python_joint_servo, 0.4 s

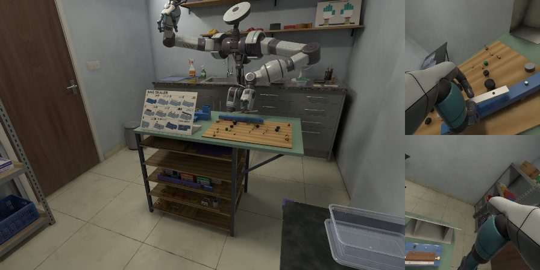R joints 113 47 -57 104 -104 106 -131, 649 -221 1494, 0 0 -100, 100 0 0, 119, tips 21 -14 152, 30 130 154, 6 130 155. L joints 80 77 -100 131 23 -68 94, 510 357 912, 2 2 -100, -94 -33 -2, 3, tips 25 -40 134, 28 -70 136, 9 -56 79. Torso joints 543. Base. Camera 1834 1043 1395, -70 -58 -41, -63 78 -4
right.servo_j([1.981, 0.826, -0.993, 1.814, -1.821, 1.858, -2.280])
right.gripper.move(0.119)
right.move_thumb(0.021, -0.014, 0.152)
right.move_index(0.030, 0.130, 0.154)
right.move_middle(0.006, 0.130, 0.155)
left.servo_j([1.398, 1.348, -1.742, 2.293, 0.399, -1.187, 1.633])
left.gripper.move(0.003)
left.move_thumb(0.025, -0.040, 0.134)
left.move_index(0.028, -0.070, 0.136)
left.move_middle(0.009, -0.056, 0.079)
torso.move(0.543)
base.move(0.000, 0.000, 0.000)

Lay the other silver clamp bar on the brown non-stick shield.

right.servo_j([1.983, 0.827, -0.990, 1.816, -1.819, 1.860, -2.279])
left.servo_j([1.438, 1.116, -1.707, 2.236, 0.467, -1.365, 1.703])
left.gripper.move(0.000)
left.move_thumb(0.025, -0.049, 0.129)
left.move_index(0.029, -0.061, 0.131)
left.move_middle(0.009, -0.056, 0.078)
